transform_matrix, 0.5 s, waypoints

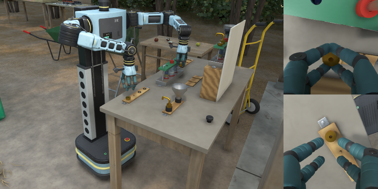R 419 -146 930, 0 0 -100, -93 36 0, 22, tips 19 -19 131, 19 19 131, -19 19 131, -19 -19 131. L 489 281 979, 1 -1 -100, -31 95 -1, 0, tips 20 3 130, 19 -5 130, -19 -7 130, -19 8 130. Base. Camera 1237 -983 1481, -58 68 -46, 75 66 3
right matrix: -0.362 -0.932 -0.004 0.419 -0.932 0.362 -0.002 -0.146 0.003 0.003 -1.000 0.930; gripper: 0.022; thumb: 0.019 -0.019 0.131; index: 0.019 0.019 0.131; middle: -0.019 0.019 0.131; ring: -0.019 -0.019 0.131
left matrix: -0.951 -0.308 0.006 0.489 -0.308 0.951 -0.006 0.281 -0.004 -0.008 -1.000 0.979; gripper: 0.000; thumb: 0.020 0.003 0.130; index: 0.019 -0.005 0.130; middle: -0.019 -0.007 0.130; ring: -0.019 0.008 0.130
base: 0.000 0.000 0.000

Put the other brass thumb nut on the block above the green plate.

right matrix: -0.364 -0.931 -0.001 0.419 -0.931 0.364 -0.002 -0.146 0.002 0.000 -1.000 0.928; ring: -0.019 -0.020 0.131
left matrix: -0.850 -0.527 -0.002 0.397 -0.527 0.850 -0.003 0.400 0.003 -0.002 -1.000 1.009; thumb: 0.019 -0.004 0.127; index: 0.019 0.005 0.125; middle: -0.019 0.004 0.125; ring: -0.019 -0.003 0.125
